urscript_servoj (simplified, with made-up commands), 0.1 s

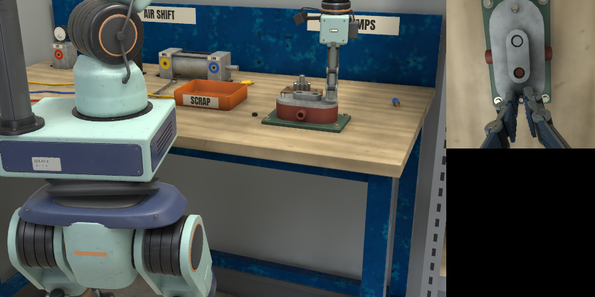R joints 48 36 -4 93 4 51 40, 366 -411 78, 0 1 -100, 100 -7 0, 12. Torso joints 357. Camera -1048 -367 487, 92 14 -36, 14 -99 -2
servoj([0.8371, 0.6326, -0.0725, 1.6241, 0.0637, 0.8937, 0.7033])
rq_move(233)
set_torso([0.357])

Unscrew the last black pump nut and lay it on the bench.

servoj([0.9260, 0.6306, 0.0439, 1.6230, -0.0173, 0.8831, 0.2534])
rq_move(255)
